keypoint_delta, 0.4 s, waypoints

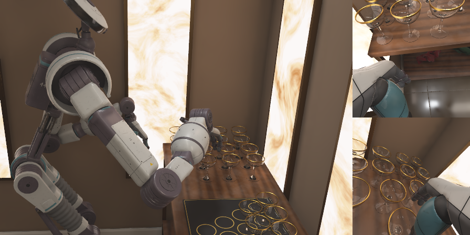R 186 869 1707, 1 100 1, 61 -1 79, 119, tips 21 -12 152, 30 128 154, 6 128 155. L -195 985 1907, -31 87 -39, -81 -46 -37, 119, tips 21 14 152, 30 -130 154, 6 -130 154. Base. Camera 1732, 1 38 93, 100 -4 0

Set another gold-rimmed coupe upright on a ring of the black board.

R499534501514499518486499482t500513501i500485501m500489499 L500500500i500500500m500500500 B500500500
